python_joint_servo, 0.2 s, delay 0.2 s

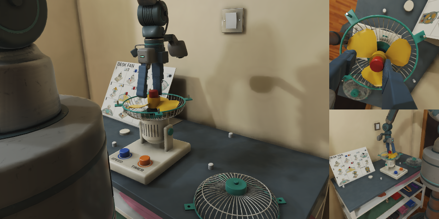R joints -29 38 111 0 31 102, 475 241 237, -1 -1 -100, 96 28 -2, 64. Torso joints 411. Base. Camera 12 -460 464, 54 77 -33, 81 -59 -4
arm.servo_j([-0.498, 0.671, 1.944, -0.003, 0.540, 1.788])
arm.gripper.move(0.064)
torso.move(0.411)
base.move(0.000, 0.000, 0.000)

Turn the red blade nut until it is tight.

arm.servo_j([-0.496, 0.638, 1.943, -0.002, 0.574, 1.786])
